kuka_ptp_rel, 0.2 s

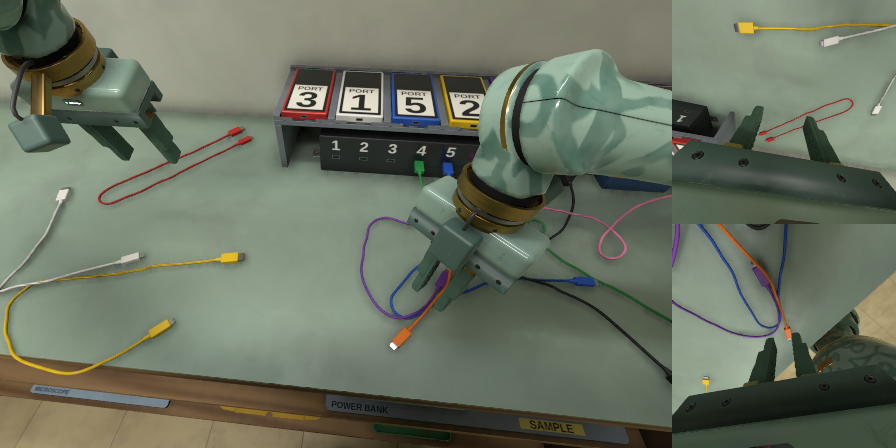R joints 101 38 -82 125 135 -105 -16, 379 -88 898, -18 17 -97, -68 -73 0, 22. L joints 115 63 -84 120 126 -113 94, 503 282 971, 26 0 -97, 0 100 0, 55. Torso joints 203. Base. Head 6 52. Camera 203 8 1229, 62 6 -78, 10 -100 0

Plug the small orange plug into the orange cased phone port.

R: PTP_REL {A1 -1.78, A2 -2.12, A3 -1.05, A4 1.95, A5 -3.21, A6 1.29, A7 1.27}
